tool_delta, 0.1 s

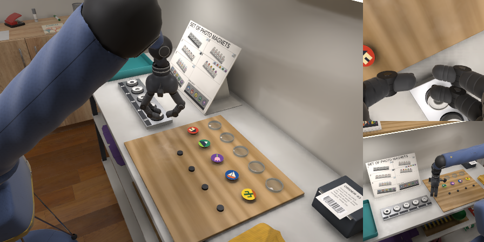R -66 599 887, 0 100 2, -100 0 8, 19, tips 0 -22 159, 15 21 161, -15 20 160. Base. Camera 672, 0 57 82, 100 0 0

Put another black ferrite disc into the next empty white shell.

R546473499500501500499i500500500m500500500
